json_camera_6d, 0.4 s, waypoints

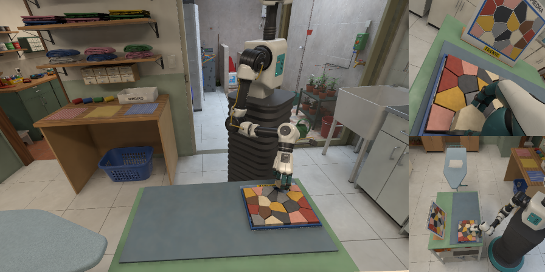R 350 204 818, 6 87 50, -35 48 -80, 37, tips 15 21 124, 24 73 125, 6 71 125, -10 43 56, -22 42 51. Base. Camera 674, -6 -87 -49
{"arm": {"position": [0.350, 0.204, 0.818], "rotation": [0.933, 0.128, -0.336, -0.355, 0.483, -0.801], "gripper": 0.037, "thumb": [0.015, 0.021, 0.124], "index": [0.024, 0.073, 0.125], "middle": [0.006, 0.071, 0.125], "ring": [-0.010, 0.043, 0.056], "little": [-0.022, 0.042, 0.051]}, "base": [0.000, 0.000, 0.000]}

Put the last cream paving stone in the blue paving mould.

{"arm": {"position": [0.346, 0.207, 0.819], "rotation": [0.933, 0.127, -0.336, -0.354, 0.483, -0.801], "gripper": 0.022, "thumb": [0.016, 0.033, 0.122], "index": [0.023, 0.066, 0.124], "middle": [0.006, 0.066, 0.124], "ring": [-0.010, 0.043, 0.055], "little": [-0.022, 0.042, 0.051]}, "base": [0.000, 0.000, -0.001]}
